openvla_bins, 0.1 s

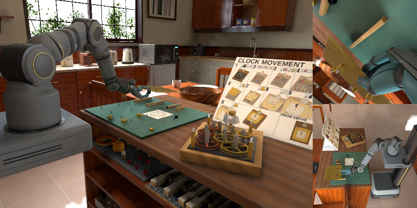R -40 -84 1201, 71 -43 55, 20 88 43, 0, tips 13 42 101, 18 54 104, 4 54 104. Base. Camera 323, 1 -97 -26

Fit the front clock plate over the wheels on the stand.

128 128 128 128 128 128 0 128 128 128 128 128 128 128 128 128 128 128 128
